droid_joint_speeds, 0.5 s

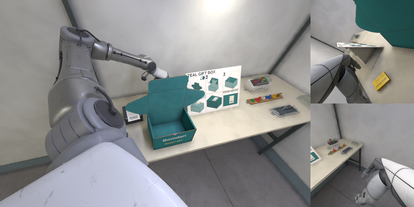R joints 26 24 2 113 35 -95 46, 659 -280 1066, 3 50 -87, 96 -25 -11, 32, tips 13 18 134, 16 84 135, 7 47 80, -11 43 71. L joints 37 93 -63 98 105 -20 -44, 583 596 985, 21 21 -95, -74 67 -2, 73, tips 9 10 133, 16 -112 134, 6 -47 80, -11 -43 71. Torso joints 840. Base. Head 52 46. Camera 105 65 1539, 43 55 -72, 79 -62 0

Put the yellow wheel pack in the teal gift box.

[0.00, 0.00, 0.00, 0.00, 0.00, 0.00, 0.00, 0.70, 0.000, 0.000, 0.000, 0.000, 0.000, 0.000, 0.000, 0.000, 0.000, 0.000, 0.000, 0.000, 0.02, -0.16, -0.10, -0.07, -0.26, 0.08, 0.22, 0.40, 0.002, -0.016, 0.002, -0.002, 0.015, 0.002, 0.000, 0.000, 0.000, 0.000, 0.000, 0.000, 0.000, 0.000, 0.000, 0.000, 0.00, 0.00]
